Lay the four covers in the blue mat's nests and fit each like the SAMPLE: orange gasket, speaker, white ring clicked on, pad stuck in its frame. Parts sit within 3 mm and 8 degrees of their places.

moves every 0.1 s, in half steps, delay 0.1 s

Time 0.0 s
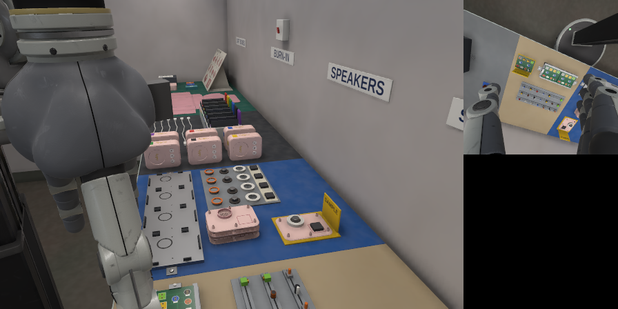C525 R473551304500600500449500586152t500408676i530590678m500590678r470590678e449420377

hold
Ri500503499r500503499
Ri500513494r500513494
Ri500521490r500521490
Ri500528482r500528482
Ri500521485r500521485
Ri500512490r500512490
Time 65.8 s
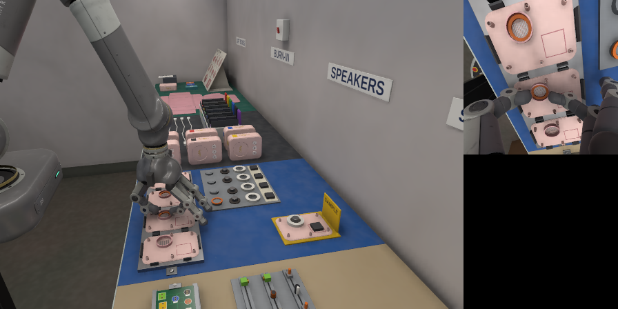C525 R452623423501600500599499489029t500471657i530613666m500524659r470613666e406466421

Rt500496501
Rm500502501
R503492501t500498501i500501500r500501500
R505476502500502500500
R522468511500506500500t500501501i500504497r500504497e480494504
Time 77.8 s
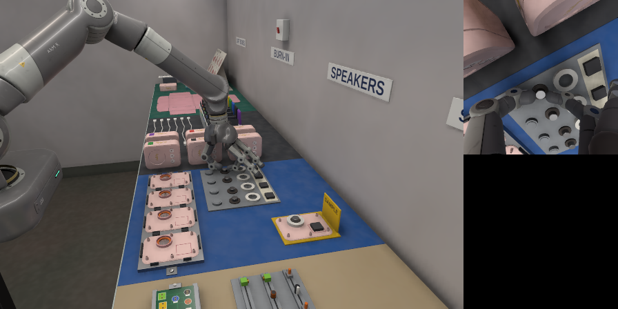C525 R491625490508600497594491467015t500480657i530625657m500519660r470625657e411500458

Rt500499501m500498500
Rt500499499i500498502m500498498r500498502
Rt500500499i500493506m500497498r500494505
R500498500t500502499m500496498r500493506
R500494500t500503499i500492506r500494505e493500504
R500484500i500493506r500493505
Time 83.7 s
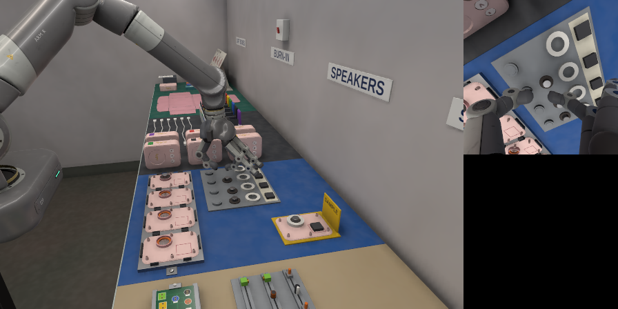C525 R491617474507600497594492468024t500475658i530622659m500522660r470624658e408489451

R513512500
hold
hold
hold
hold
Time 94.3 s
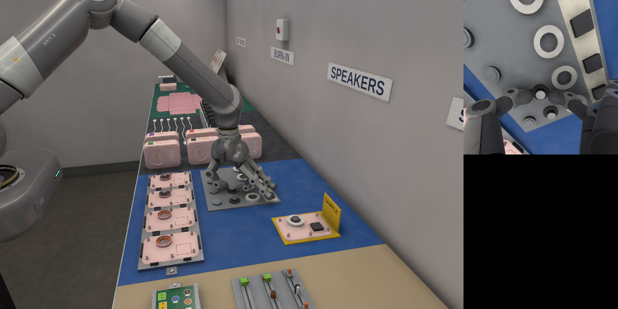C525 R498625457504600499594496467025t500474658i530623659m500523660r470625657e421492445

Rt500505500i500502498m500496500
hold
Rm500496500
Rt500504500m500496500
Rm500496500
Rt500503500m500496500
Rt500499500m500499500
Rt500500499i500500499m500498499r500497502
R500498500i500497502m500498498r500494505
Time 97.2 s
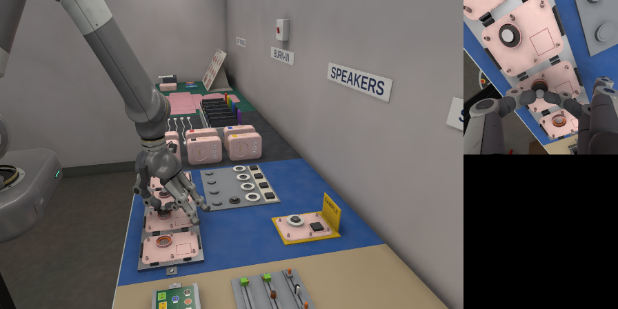C525 R452618423502600499595498468011t500480658i530610669m500515659r470608669e400464421

R499510498
R499520498
R502518499
R502510499
hold
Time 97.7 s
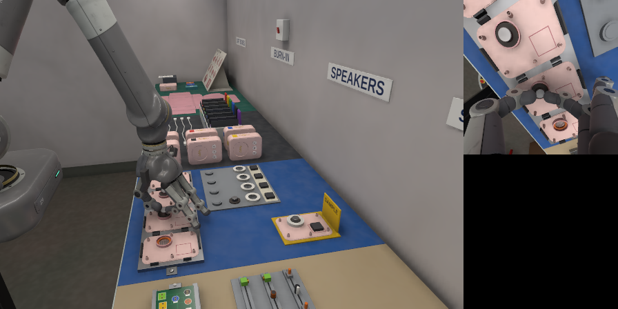C525 R452621423501600499595498468011t500480657i530610669m500515660r470608669e403466423

hold
R500504500
hold
Rt500502500i500505497
Rt500501500i500502499m500499500
Rt500499500i500499500m500501500
Rt500498500i500498501m500502500
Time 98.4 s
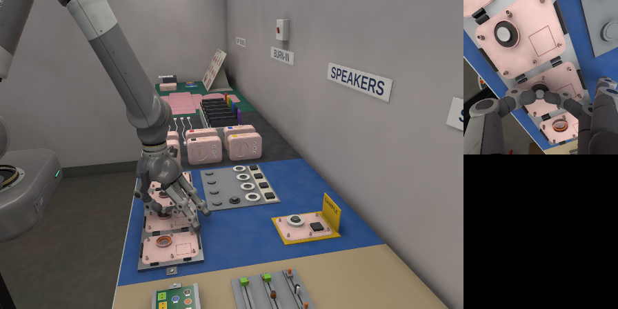C525 R452622423502600499595498468012t500480657i530612668m500515659r470608669e403466423

Rt500496500i500498501m500504500
Rt500495500i500497502m500505500
Rt500495501i500506496m500506501r500508495
Rt500497501i500512492r500512492
Ri500513490r500513491
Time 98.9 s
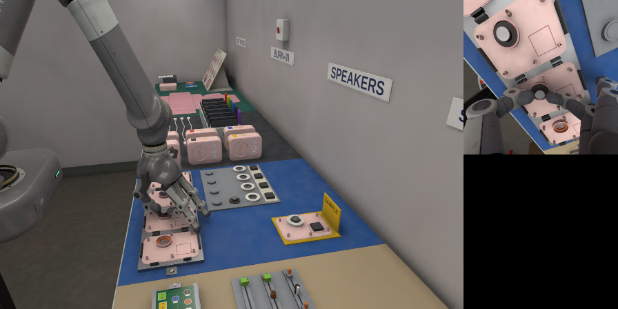C525 R452622423501600499595498468021t500476657i530609669m500520659r470609668e404466423

Ri500509493r500509493
R500496500i500505496r500505495
R504482503t500501500i500505496
R512470505i500503497r500502498
R541470517r500505496
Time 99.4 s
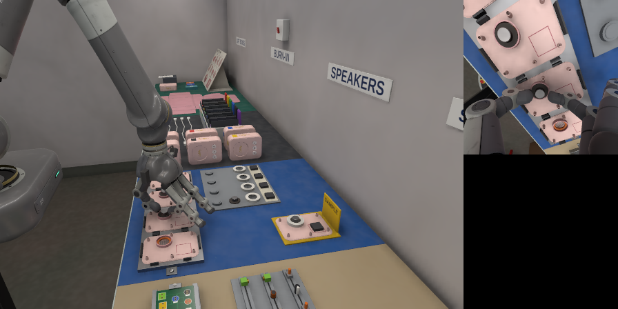C525 R452620423501600499595498468025t500474658i530622659m500522660r470621660e402465423

R573476531499500498500r500505496
R593486539r500504496
R596492540r500501499e536538542
R599498541501500497500r500501499
R599500542r500503497
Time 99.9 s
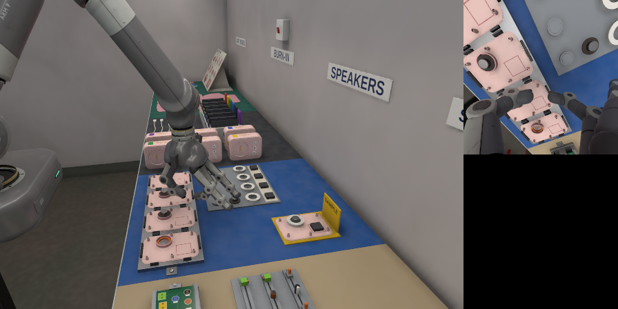C525 R474615432502600499595498468024t500475658i530624657m500523660r470622659e409473431

R599504541501502497500
R593508539
R571518532501500497500
R547524520
R523518508
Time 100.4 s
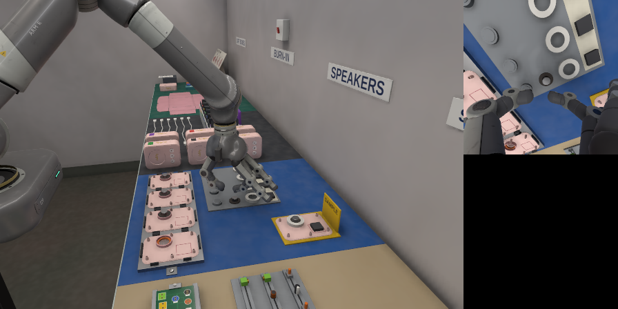C525 R498618442503600498595497468024t500475658i530624657m500523660r470622659e422485438

R506506503
hold
hold
R499512498
R499522498
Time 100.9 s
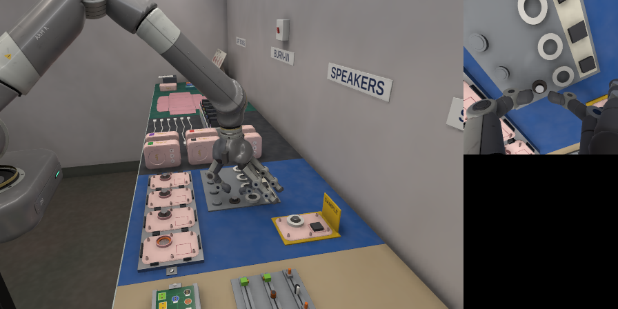C525 R500619443504600499595496468024t500475658i530624657m500523660r470622659e422486438

R499522498
R499518498
R497514499
R498508501
R500504500
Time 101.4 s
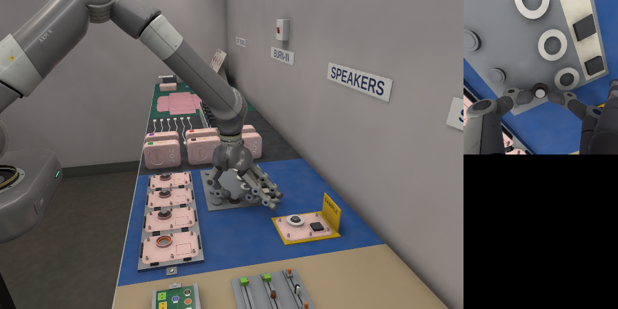C525 R500624443504600499594496468024t500475658i530624657m500523660r470622659e424488439

hold
hold
hold
Rt500505500m500495500r500503498
hold
Rt500505500
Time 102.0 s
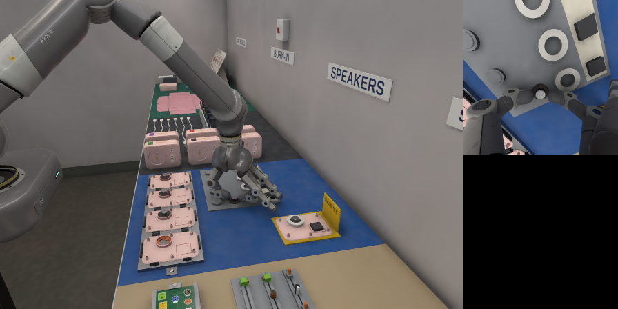C525 R500625443504600499595496468023t500476658i530624657m500522660r470622659e425489439

Rt500504500m500495500
Rm500495500
Rt500499499m500499499
Rt500500498i500495504m500498498r500495504
Ri500493506r500493506
R500498500t500503499i500493506m500496499r500493506
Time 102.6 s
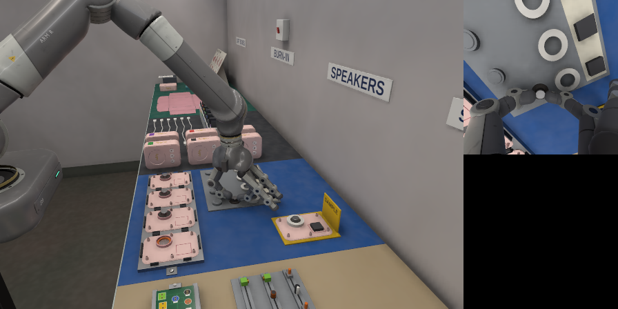C525 R500625443504600499594496468014t500479658i530624658m500517660r470624657e425489439

R500492500i500492506r500493506
R499486498t500502500i500492506r500492506
R494478494i500493505r500493505
R483474480t500502499i500494504
R462474459r500496502
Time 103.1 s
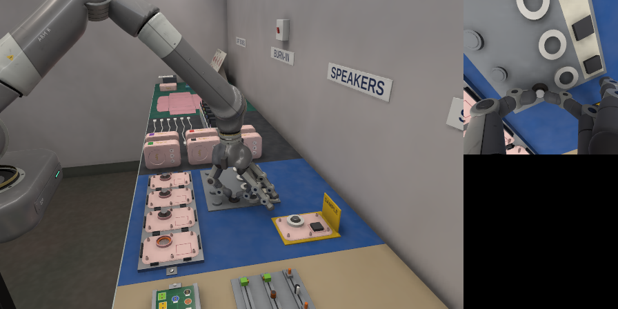C525 R499622442504600499594496468011t500480658i530612667m500515660r470612667e423487438

R448480440m500497499r500497502e470458473
R436488427499500503500
R432494423
R431496421
R428496420499498503500
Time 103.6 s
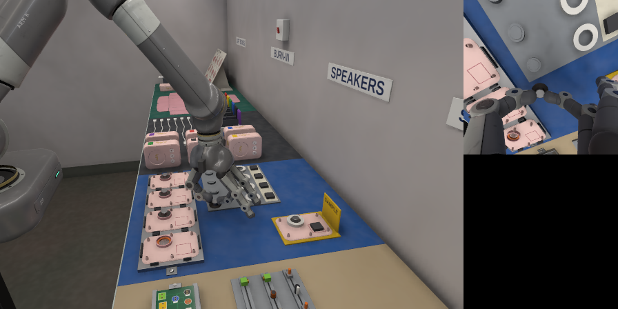C525 R484617426504600499595496468011t500481658i530609669m500515660r470609669e416475429

R429498422
R432500423
R431502421499500503500
R437504429
R450506445501500502500
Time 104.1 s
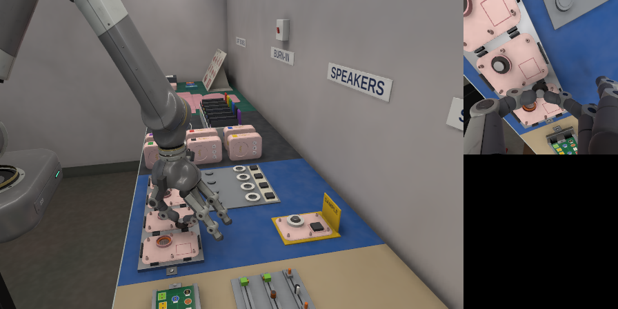C525 R465617404503600499595497469011t500481658i530609669m500515660r470608669e410465414

R469506467
R488504486
hold
R501500502498500501500
hold
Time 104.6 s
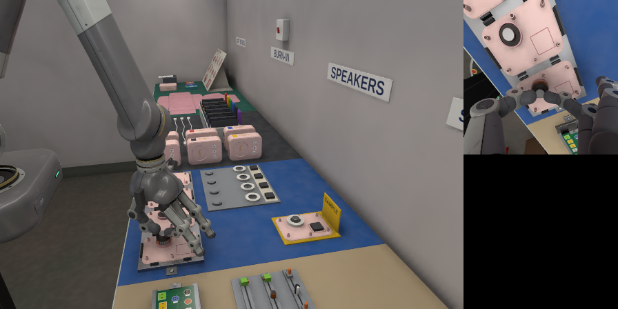C525 R457618396502600500595498469011t500481658i530609669m500515660r470608669e409463408

hold
R501512497
R500522496
R501520497
R500510500
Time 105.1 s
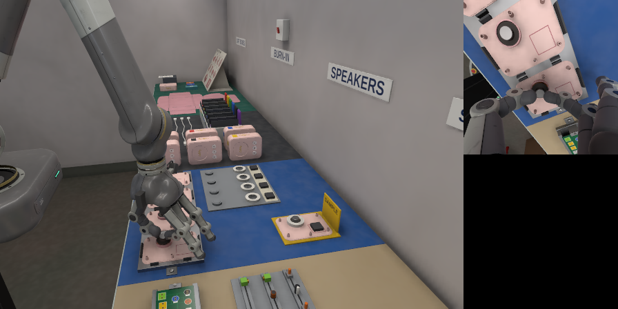C525 R457621395502600499595498469011t500481658i530609669m500515660r470608669e413464409

R499504498
hold
R500504500
hold
Rt500502500
Rt500501500m500499500
Rt500499500m500501500
Rt500498500m500502500
Rt500496500m500504500
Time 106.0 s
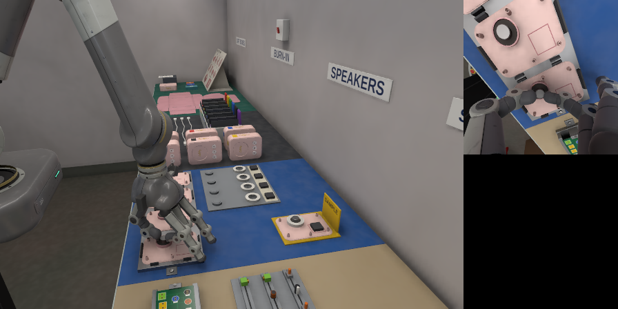C525 R457622395502600499595498469012t500480657i530609669m500515659r470608669e413464409

Rt500495500m500505500
Rt500495500i500508495m500506500r500508495
Rt500497501i500512492m500505501r500512491
Ri500512491m500503501r500512490
Ri500508493r500506495
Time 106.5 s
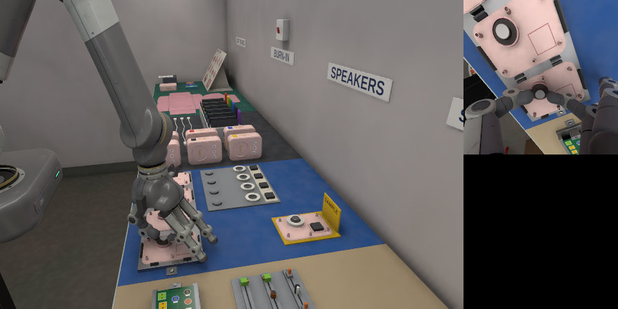C525 R457622395502600499595498469023t500475657i530615665m500522659r470616665e413465409

R500498500i500505496r500509492
R502484504
R506472515r500505496
R518472543r500505496
R531480567i500501499
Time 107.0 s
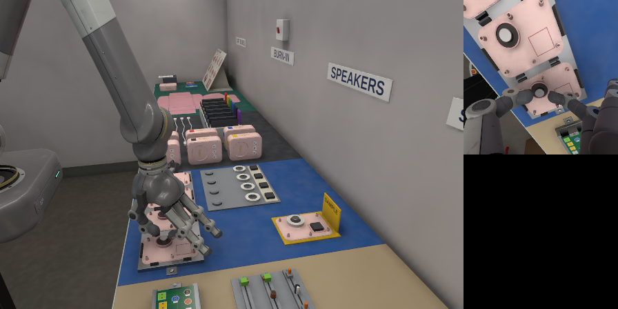C525 R458618398502600500595498469025t500474658i530624658m500523660r470622659e409463411

R542488584500498500500i500501499r500502498e491516552
R544492592
R544494592500498500500
R544496592
R545498594
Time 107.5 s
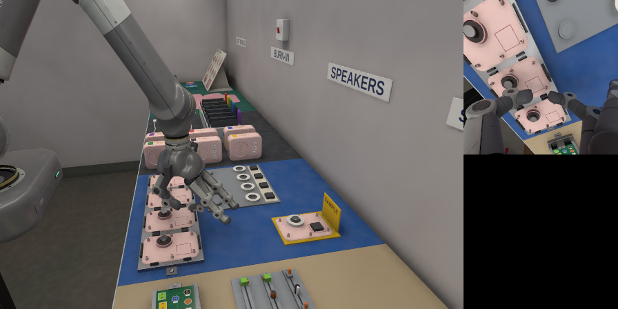C525 R469615419502600499595498470025t500474658i530625657m500523660r470623659e408467423

R544498592
R544498592
R544498592502498499500
R544500592
R543500593
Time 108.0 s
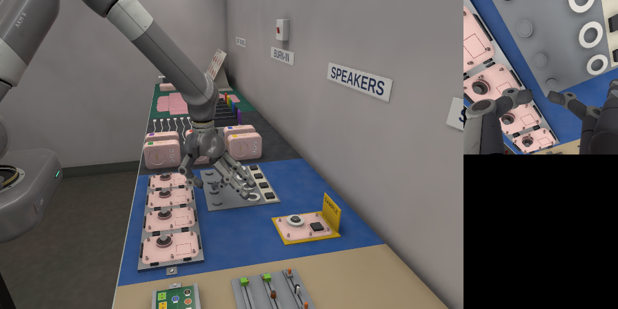C525 R483614448501600499596498471025t500474658i530625657m500523660r470623659e411479438

R544500592
R545502594501498497500
R545502594e516554543
R544502592
R544506592502498499500
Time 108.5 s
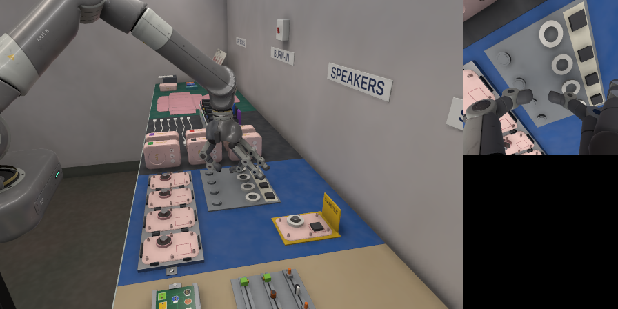C525 R494615471502600499596498471025t500474658i530625657m500523660r470623659e415490448

R543510586
R534516568
R520522546
R511514521
hold
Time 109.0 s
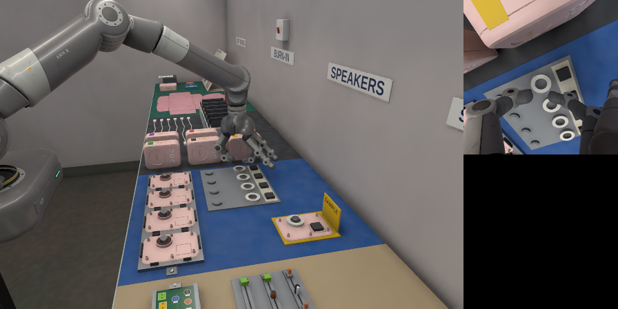C525 R504619493502600499596498472025t500474658i530625657m500523660r470623659e422507456

hold
R499500498
R500502500t500496500m500504500
R500508500t500489500m500512500
R499516498
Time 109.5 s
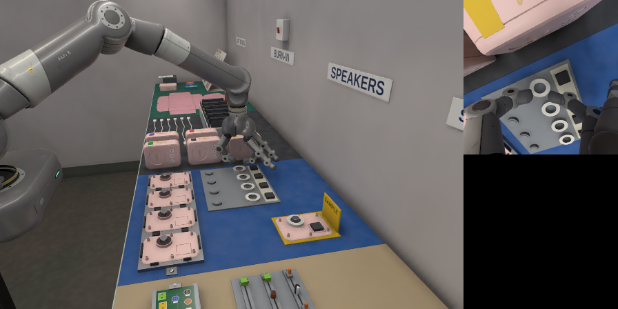C525 R504619493502600499596498472026t500474658i530625657m500523660r470623659e422507455

R499518498
R499516498
R499516498
R500514500t500499500
R500510500
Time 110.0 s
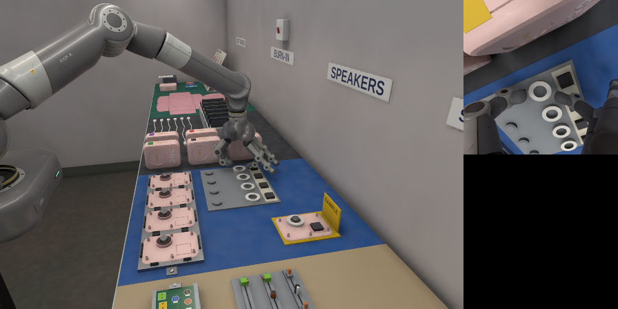C525 R504624492502600499596498472048t500464658i530625657m500535660r470623659e423509456

R499508498
R499506498
R500504500
hold
hold
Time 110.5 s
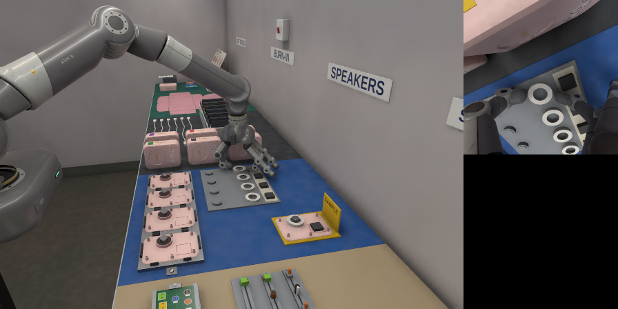C525 R504626492502600499596498472048t500463658i530625657m500534660r470623659e424510456

Rt500504500m500496500r500502498
Rm500495500
Rt500504500
Rt500504500m500495500
Rt500506500m500495500
hold
Rt500501499i500498502m500498499r500502498
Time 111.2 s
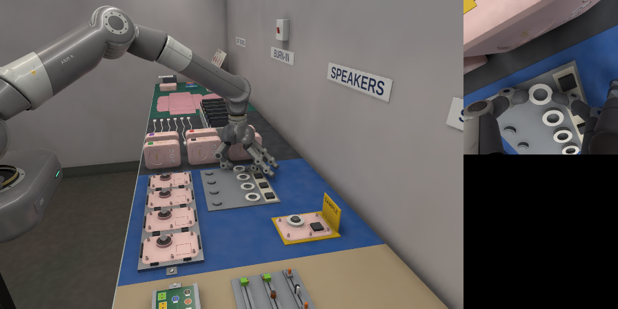C525 R504626492502600499596498472038t500468658i530625657m500529660r470622660e424510456

Rt500501499i500494505r500499501
R500500500i500493506r500497502
R500494500t500502499m500496499r500497502
R500484500i500494504r500497502
R495470498i500495504r500494504
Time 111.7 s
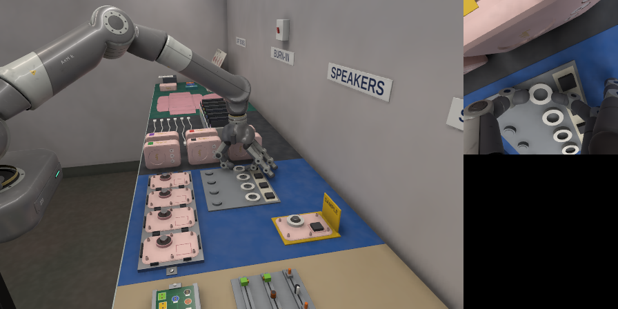C525 R504625492502600499596498472036t500469658i530619662m500528660r470618662e423510456

R485458497500498500500i500495503r500493505
R456454489500490500500i500495503
R426456480500484500500i500497502
R404468476498482501500e429426486
R396482474497480499500e426434485
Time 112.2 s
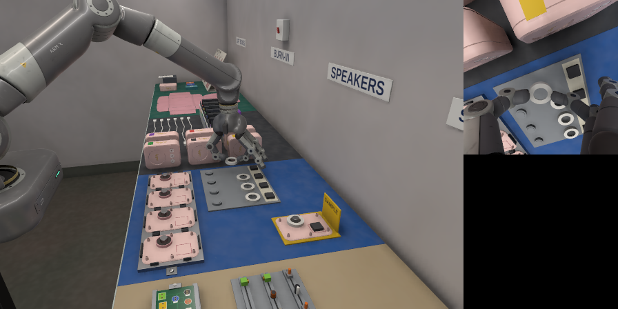C525 R492614490503600500598497481036t500469658i530611667m500528660r470611667e411493453

R393492473497478499500e433438477
R394496470498480501500e439442471
R395498472498480501500e444450471
R396502474498478501500e447454469
R394506475498480501500e452460469
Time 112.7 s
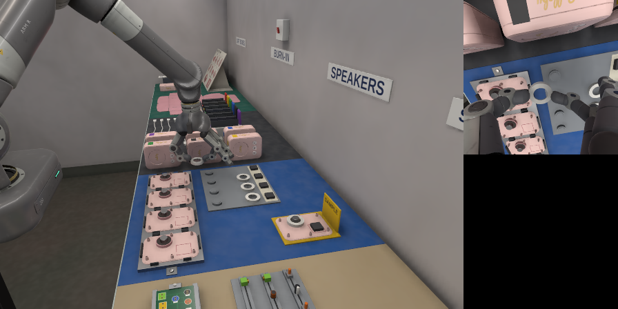C525 R465612483504600500600496498036t500469658i530611667m500528660r470611667e397479446

R398510475498482501500e455468472
R423524480499484503500e473484487
R453532489499490503500e492500502
R481524494
R495508498
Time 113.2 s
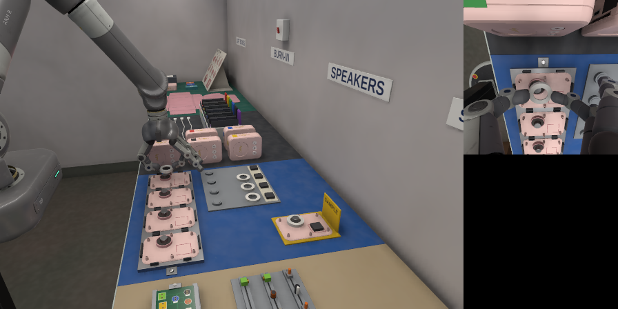C525 R442617477504600501599496515036t500469658i530611667m500528660r470611667e387472441

R500498500500500500500
hold
R502502499
R501510497
R499520498
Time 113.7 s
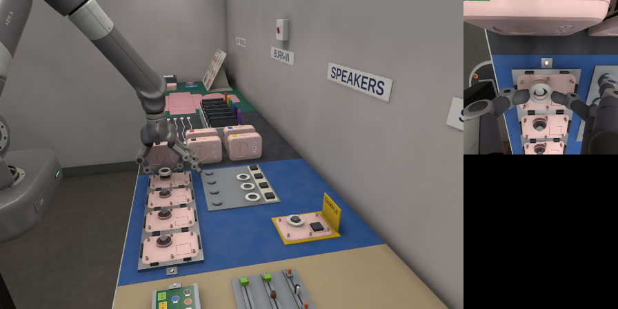C525 R442619477504600500599496515036t500469658i530611667m500528660r470611667e388473442

R499522498
R499516498501500497500
R499510498
R499508498
hold
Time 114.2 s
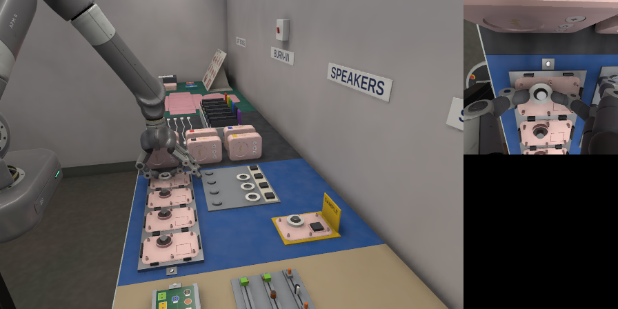C525 R441623477505600501599495515036t500469658i530611667m500528660r470611667e388475444

hold
Ri500499500m500498499
R499504498499500503500t500501500m500499500
R502500499498500505500t500499500i500501500m500501500
R502494499499500507500t500498500i500501500m500502500
R500488500499500507500
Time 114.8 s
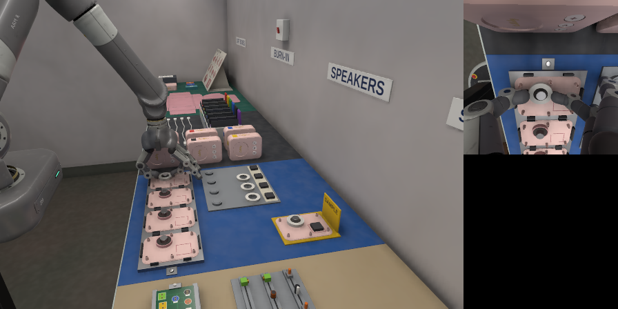C525 R441623477502600500599498515037t500468658i530612667m500528660r470611667e390475444

R500486500i500503498r500504497
R500492500i500508494m500501500r500508494
Ri500510492r500510492
R500498500i500508493r500509493
Ri500506495r500507495
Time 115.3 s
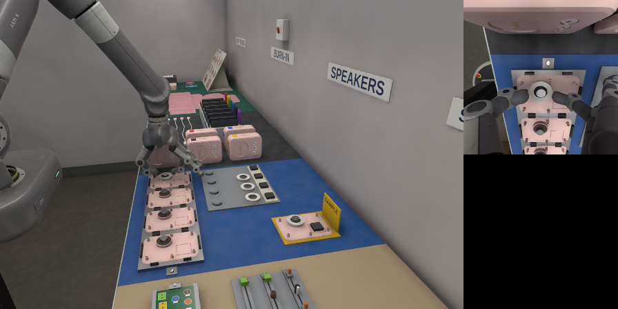C525 R441621477500600500599500515040t500467657i530620661m500530660r470620660e390474442

Ri500504496
hold
Rt500506500m500496500r500501499
R500502500
Ri500505496m500496500
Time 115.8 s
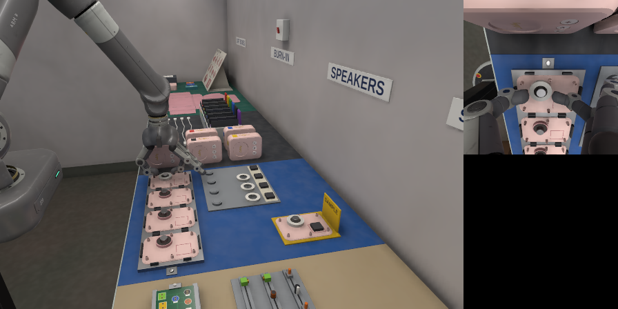C525 R441621477500600500599500515037t500469657i530620661m500529660r470624657e390474442

R500502500t500503500m500496500
R500502500t500502500m500496500
R500504500t500502500m500496500
R500506500t500503500
R500508500t500499500m500500501r500499500
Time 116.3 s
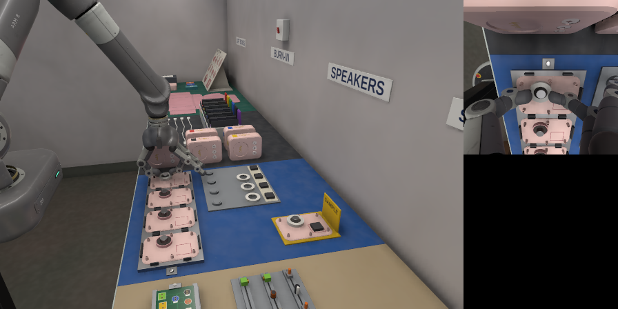C525 R441622477500600500599500515026t500473658i530623659m500523660r470625657e391475443

R502510499t500499500i500500499m500499500r500498502
R499516498t500499500r500497503
R499524498i500499500m500500501r500497503
R499528498
R499532498r500499500
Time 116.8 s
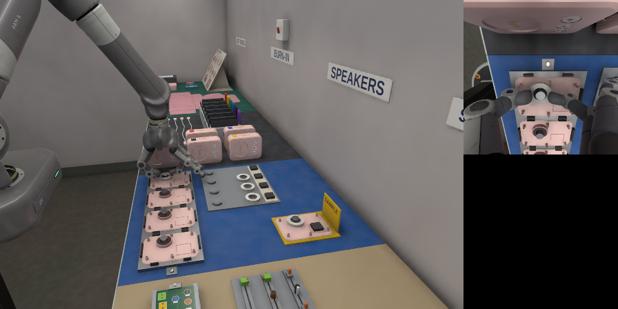C525 R442623477500600500599500515026t500473655i530618663m500522657r470622660e392475444

R499534498r500499501
R499534498
R499534498
hold
Rr500501499
hold
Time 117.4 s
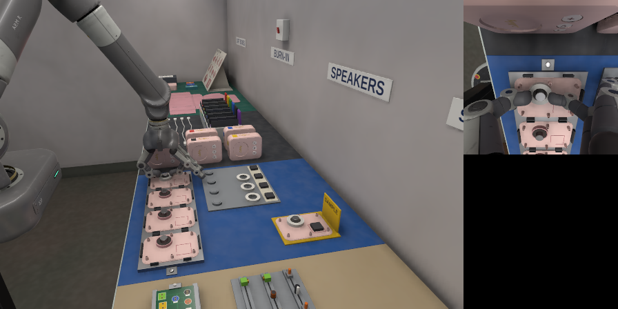C525 R442623477500600501599500515027t500473653i530617664m500523655r470620661e392476444

R499516498t500500504i500503498m500501504r500502498
R502486499498498501500t500496504m500505505r500502498
R521464498500490500500t500492504i500505496m500510504r500503497
R554456499501478497500t500491502i500506495m500511502
R579466499499470498500t500493501i500506495
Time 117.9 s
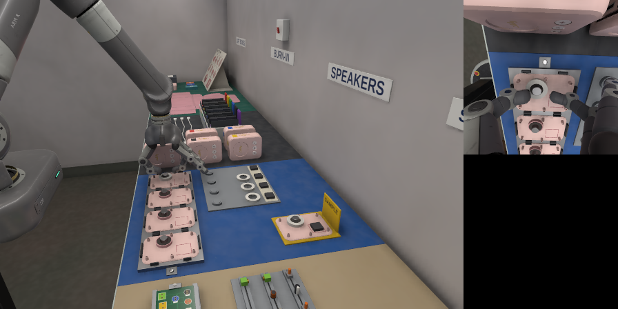C525 R445618477500600500598500520036t500469658i530620661m500528660r470623658e392474441

R589482501500464500500t500496500e547512500
R591492501500462500500
R591494501502464499500
R591498501502464499500
R593498500501464497500
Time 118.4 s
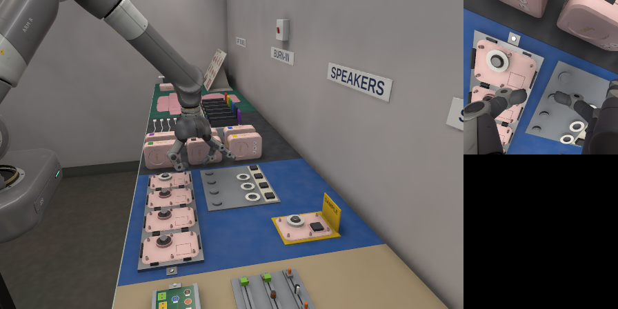C525 R470614477500600501585499553047t500464658i530625657m500534660r470624657e405477440

R593500500501464497500
R590502500502462499500
R590504500502462499500
R591506501502464499500
R580514501502468499500
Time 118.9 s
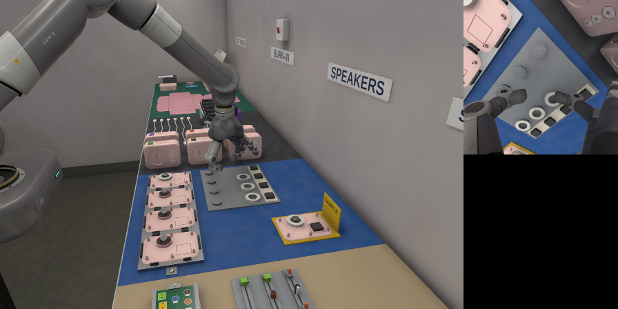C525 R496614477501600501560499580047t500464658i530625657m500534660r470624657e423486438

R561526499502476499500
R537526501504486498500
hold
R502500499501500497500
hold
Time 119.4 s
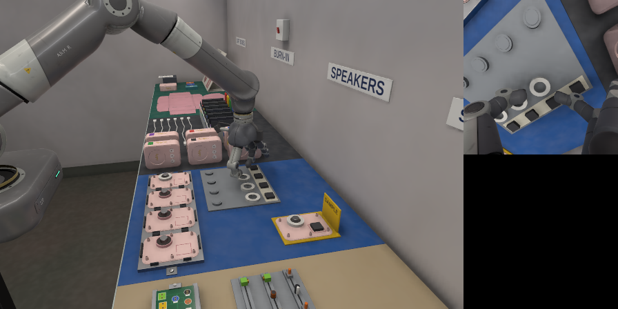C525 R507619477501600503547497588047t500464658i530625657m500534660r470624657e434496437

hold
R500514500
R498526501
R498530501e502516512
R499524498
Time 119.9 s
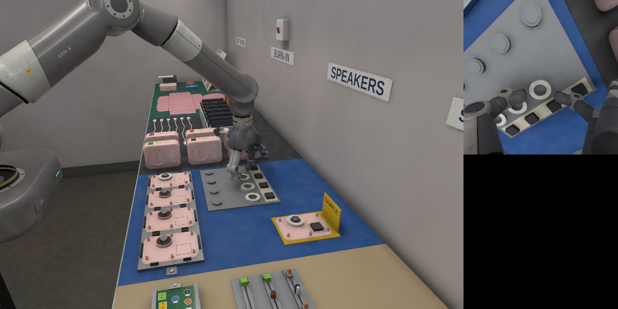C525 R507623477501600502547497588047t500464658i530625657m500534660r470624657e434497438

R499514498
R499508498
R500504500
R500502500
hold
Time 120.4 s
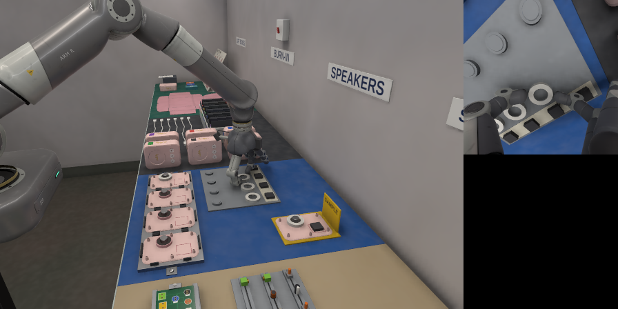C525 R507626477501600502547497588047t500464658i530625657m500534660r470624657e435499439

hold
Rt500503500m500496500
Rt500504500m500495500
Rm500495500
Rt500504500m500495500
Rt500501500m500499500
Rt500503500i500498502m500497499r500497502
